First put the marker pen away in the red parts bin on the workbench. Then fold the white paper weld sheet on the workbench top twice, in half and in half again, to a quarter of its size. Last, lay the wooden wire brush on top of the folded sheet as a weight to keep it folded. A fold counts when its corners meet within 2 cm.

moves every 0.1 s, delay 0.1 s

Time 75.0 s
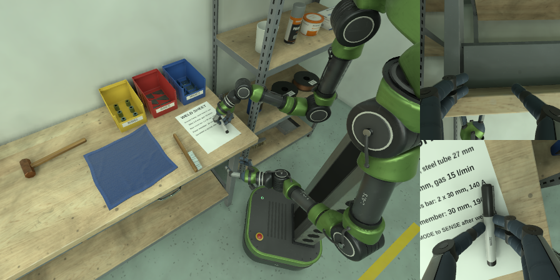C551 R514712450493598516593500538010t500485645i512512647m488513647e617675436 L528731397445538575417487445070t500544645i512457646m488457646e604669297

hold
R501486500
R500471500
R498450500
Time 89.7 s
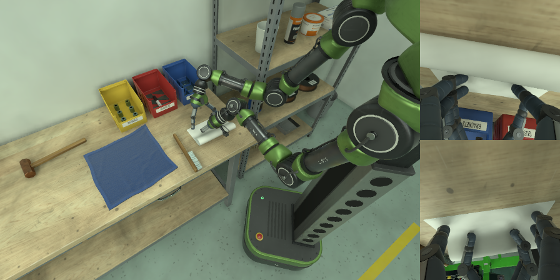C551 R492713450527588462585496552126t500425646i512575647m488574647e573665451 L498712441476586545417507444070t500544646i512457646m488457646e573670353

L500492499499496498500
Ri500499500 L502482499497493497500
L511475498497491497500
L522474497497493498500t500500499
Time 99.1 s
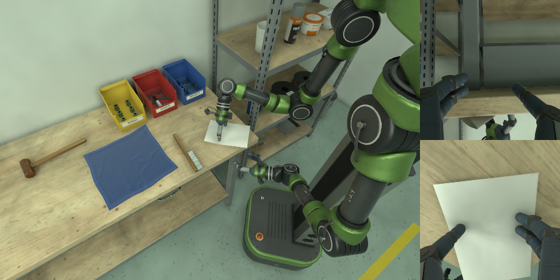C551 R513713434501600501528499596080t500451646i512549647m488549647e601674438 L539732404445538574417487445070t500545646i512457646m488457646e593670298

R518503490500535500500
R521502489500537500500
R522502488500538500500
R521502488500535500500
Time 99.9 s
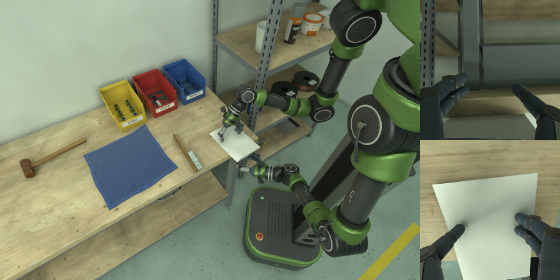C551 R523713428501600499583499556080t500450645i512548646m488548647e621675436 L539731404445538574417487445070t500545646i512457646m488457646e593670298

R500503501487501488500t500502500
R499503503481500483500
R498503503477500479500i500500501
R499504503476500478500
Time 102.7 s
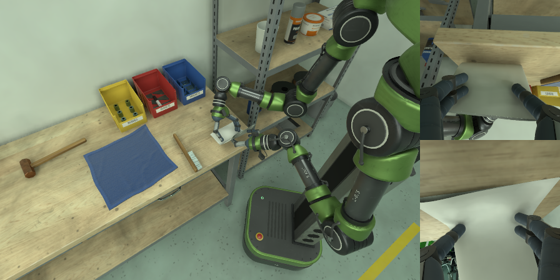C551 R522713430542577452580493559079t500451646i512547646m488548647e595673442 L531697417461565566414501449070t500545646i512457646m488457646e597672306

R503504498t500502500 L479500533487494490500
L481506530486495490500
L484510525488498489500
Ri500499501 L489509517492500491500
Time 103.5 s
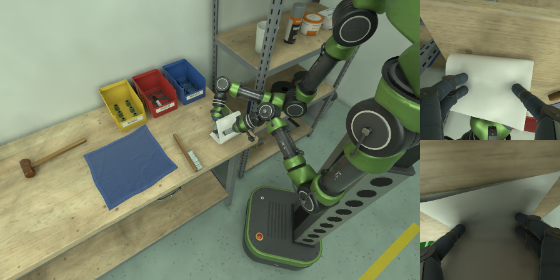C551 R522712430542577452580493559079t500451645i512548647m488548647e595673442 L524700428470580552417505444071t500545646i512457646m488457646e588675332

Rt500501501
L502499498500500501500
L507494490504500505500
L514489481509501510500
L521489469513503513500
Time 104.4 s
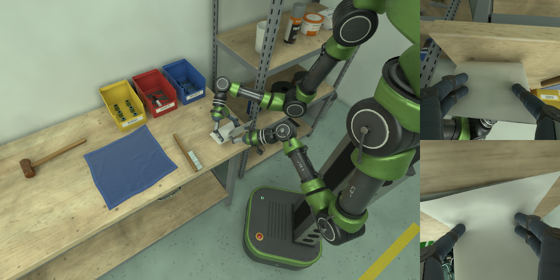C551 R522712430542577452580493559079t500451646i512548647m488548647e595673442 L534698412459560568413498450071t500545646i512457646m488457646e598671301

Ri500501500 L523535468509502514500
L519542475508499513500
R504504498 L515546482508496512500
R504498498501497499500 L509544490508494510500
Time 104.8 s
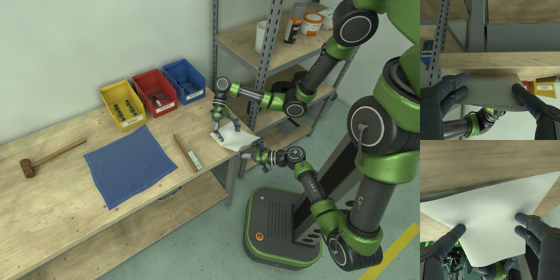C551 R522712429542577452580493559079t500451646i512548647m488548647e595673442 L541711403451547573414489449071t500545646i512457646m488457646e595666289

R505491496501494499500 L505537496508494507500
R505488494501488499500 L502523499505495504500
R504489493500484499500t500500499
R503493495500486499500t500499499i500500499
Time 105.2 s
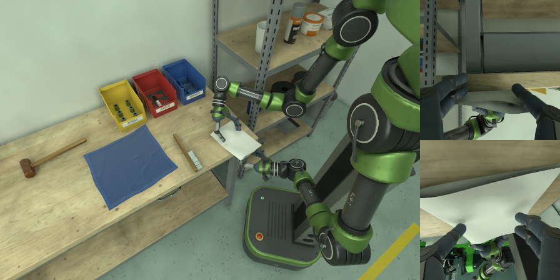C551 R523709428549577459571492570079t500452646i512548647m488548647e592673442 L541721402443538573419487443071t500545646i512457646m488457646e591668292

L501501500500500500500
Rt500499500
hold
hold
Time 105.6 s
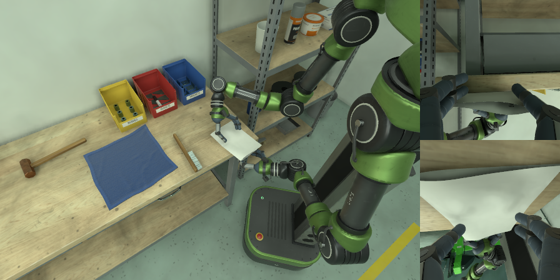C551 R523709427551577462568491573080t500451645i512548646m488548647e590673442 L541721402444538573418488444071t500545646i512457646m488457646e591668292

R502504502500495500500
R502508503500491500500
R502512503500491500500
R501513502500494500500 L501498501500499500500
L507493506499495500500
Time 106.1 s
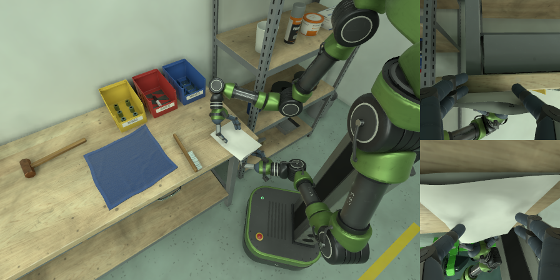C551 R524712428554577466562491578080t500451645i512548646m488548647e588672442 L541721402444538573418488443071t500545646i512457646m488457646e591668292

L512486512498492498500
L510474514495495496500
R502504500 L503464512494500493500
R502504500 L494458512493503490500
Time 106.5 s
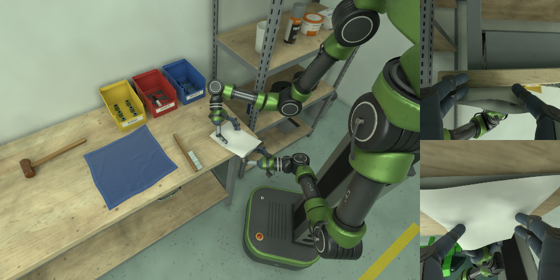C551 R524713429554577466560493579080t500451645i512548646m488548647e588672442 L544716406440542568422488439071t500545646i512457646m488457646e589669296

Ri500500501 L488457514494504488500
L483460520495503487500
L479465525495500487500
L475472530494497487500
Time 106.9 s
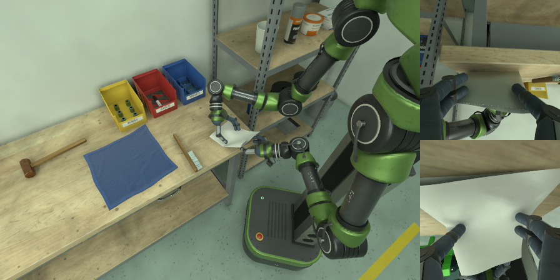C551 R524713428554577466560493579080t500451645i512549647m488548647e588672442 L540702411450555567418495442071t500545646i512457646m488457646e594671300

Rt500499501i500499500 L473480533492495487500
L472491535489494487500
L472501535486494487500
L475507530487496487500
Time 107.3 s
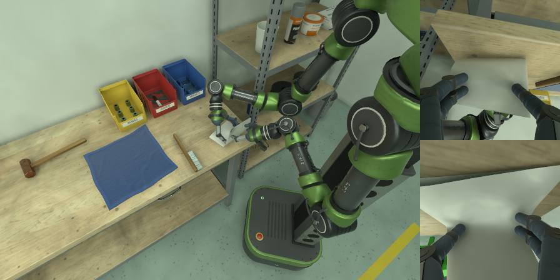C551 R524712429554577466560493579080t500451646i512548647m488548647e588672442 L530697423457571556422502437071t500545646i512457646m488457646e592675322

L480510523489498488500
L488508513494499491500
hold
hold
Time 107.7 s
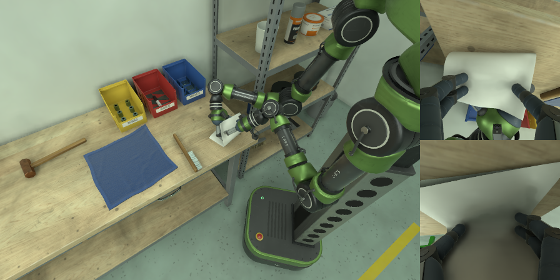C551 R524712429554577466560493579080t500451646i512548647m488548647e588672442 L525700429464580548424505436071t500545646i512457646m488457646e587675335

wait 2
L500500500
Lt500499499
hold
L500500499
hold
Rt500501500
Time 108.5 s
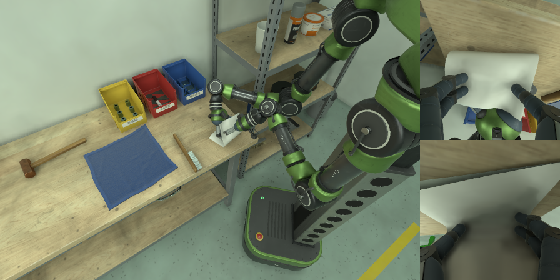C551 R524712429554577466560493579080t500451645i512548646m488548647e588672442 L524700429465580548424505436070t500543645i512457646m488457646e587675335

Rm500501500 L500500500
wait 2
R498500503 L499501501500499500500t500501501
R493495508502501500500 L497502503500498500500m500500501
R481487518503503501500 L494504505500495499500
R472481527503506502500t500495500i500504500m500504500 L491506506501492499500
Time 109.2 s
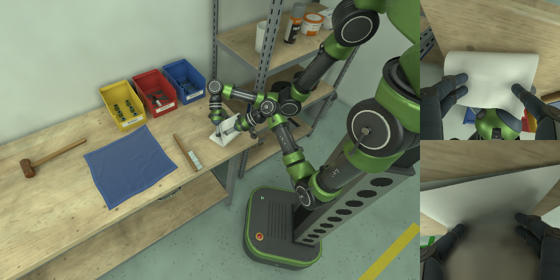C551 R522712430554577466561492579079t500451646i512548647m488548647e585671443 L523701429464580548425505435070t500544646i512457646m488457647e587675337

R472482533504509504500t500487500i500513500m500514500 L490508506501488499500
R477487537504512505500t500486500i500514500 L489510506501486499500
R481490544505516507500 L490510505501485499500m500500499
R481490550506518508500 L491511504501485499500
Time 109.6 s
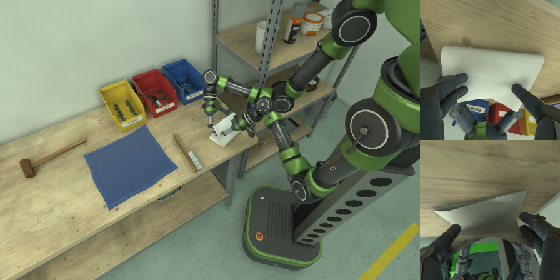C551 R513707441547580464569492572104t500439646i512560647m488560647e580669448 L519704432459580543434507425071t500544646i512457646m488457647e584674342

R482491548506518508500i500501500m500501500 L493511503501486499500
R485493539505514506500 L494510501501489499500
R491496524504509504500 L497506500501493500500
hold
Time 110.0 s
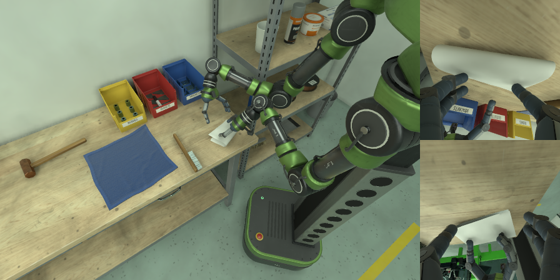C551 R506704458532586461583495556108t500437646i512562647m488562647e580668452 L517708433453580537447509415071t500544646i512457646m488457646e583673347

hold
hold
R501499498500500500500
hold
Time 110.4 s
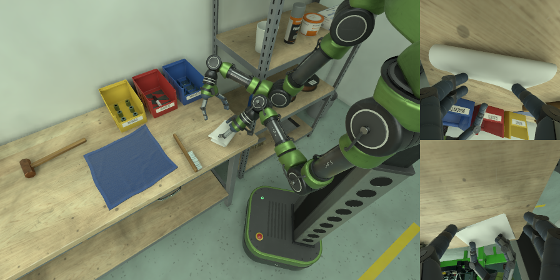C551 R505704459531587461584494554108t500437646i512562647m488562647e580668452 L517708433453580537448509415071t500544646i512457646m488457646e583673347

R500499495501496502500t500491500i500509500m500509500 L500499499503500498500
R498499489503489505500t500491501i500509501m500509501 L499497498508500495500
R497499482506481508500t500491500i500509500m500509500 L499495497512500492500
R496499476508474510500i500505500 L499494495514500491500
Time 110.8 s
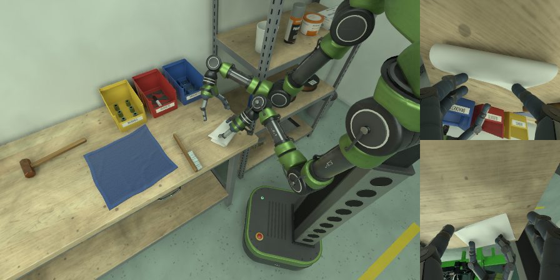C551 R505704457531588465580496560125t500428646i512571647m488571647e579668451 L516707433455579541448515416071t500544646i512457646m488457646e583673345

R496500473509471511500 L500494496512500493500
R497500472509469512500
R498503472508469513500t500499500 L501498499
R501505472507469515500
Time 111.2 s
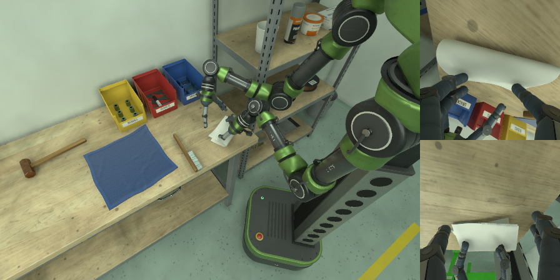C551 R503704449527595485556498583126t500425646i512575647m488574647e579669446 L516706432461577551450529418071t500544646i512457646m488457646e583674342

R503509476505473514500
R504512481504480511500
R504512487502488506500
R503508493501494503500
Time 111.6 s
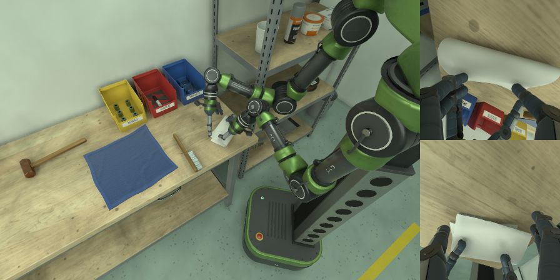C551 R504708441515599498528498596126t500424646i512575647m488574647e583671442 L516706432461577551450529418071t500544646i512457646m488457646e583674342

hold
hold
hold
hold
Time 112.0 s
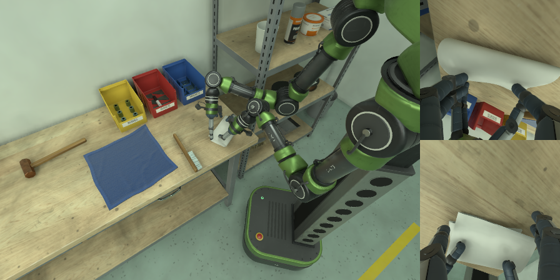C551 R504709440514599498526498597126t500424646i512575647m488574647e584671442 L516706432461577551450529418071t500544646i512457646m488457646e583674342

hold
hold
R500499498 L501499498
hold
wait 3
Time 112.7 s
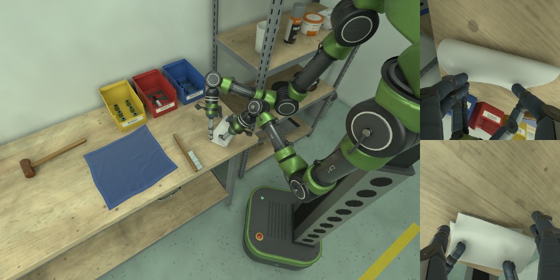C551 R504709440514599498526498597126t500424646i512575647m488574647e584671442 L516706432461577551450529418071t500544646i512457646m488457646e583674342

R502504500
R502509500501500500500
R503512499
R503512499501500500500
R502508499501500500500
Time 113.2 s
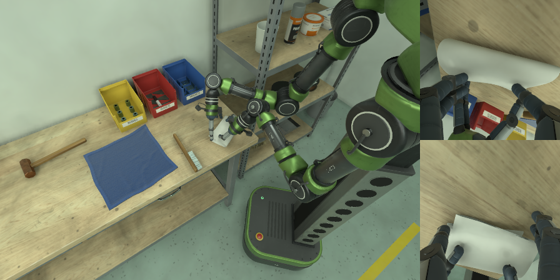C551 R504712440514599499526498597126t500424646i512575647m488574647e585671442 L516706432461577551450529418071t500544646i512457646m488457646e583674342

L502500499
Rt500501500 L504501497
L507501494499500500500
L509501491
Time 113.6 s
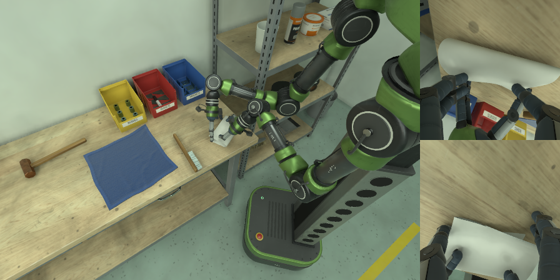C551 R505713440514599498526498597126t500424645i512575647m488574647e585671442 L517706432461577551450529418071t500544646i512457646m488457646e584674341

Rt500502500 L510501490499500501500
L511501490499500501500
L510502491
Rt500502501i500499500
